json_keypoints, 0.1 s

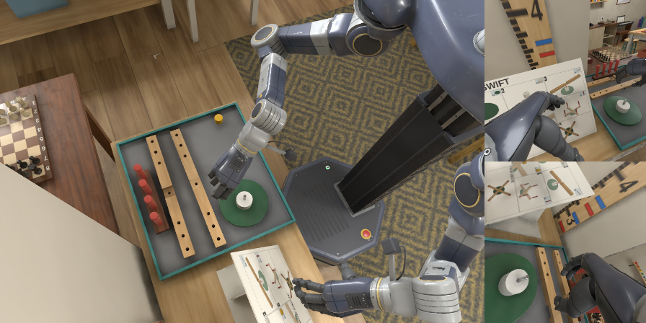R 529 -84 126, 31 -14 -94, 74 65 15, 39, tips 15 20 124, 24 75 125, 6 75 125, -10 40 66, -21 39 59. L 419 221 209, 0 -47 -88, -100 0 0, 96, tips 15 12 123, 21 -106 124, 4 -106 125, -13 -107 122, -28 -104 102. Base. Camera 634 192 985, -19 -34 -92, -91 40 4
{"right": {"points": [491.3, -67.8, 239.1, 506.5, -103.5, 121.7, 550.7, -64.9, 130.7], "thumb": [15.1, 20.4, 124.0], "index": [23.6, 74.8, 125.1], "middle": [6.3, 74.8, 125.1], "ring": [-9.9, 39.9, 65.6], "little": [-21.3, 39.5, 59.3]}, "left": {"points": [418.7, 277.3, 315.4, 360.9, 221.1, 209.3, 476.9, 221.3, 209.4], "thumb": [15.0, 12.0, 123.1], "index": [21.1, -105.7, 124.2], "middle": [4.0, -106.2, 125.3], "ring": [-12.6, -106.9, 121.5], "little": [-28.1, -104.4, 102.2]}, "base": [0.0, 0.0, 0.000]}

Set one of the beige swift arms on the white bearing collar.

{"right": {"points": [516.3, -94.8, 243.2, 525.3, -119.1, 122.0, 575.1, -85.2, 134.6], "thumb": [15.2, 17.7, 123.9], "index": [23.6, 75.8, 124.9], "middle": [6.3, 75.8, 125.0], "ring": [-9.9, 40.2, 66.4], "little": [-21.1, 39.7, 59.2]}, "left": {"points": [418.6, 277.6, 315.4, 360.8, 221.3, 209.2, 476.8, 221.5, 209.4]}, "base": [-0.2, -0.3, 0.000]}
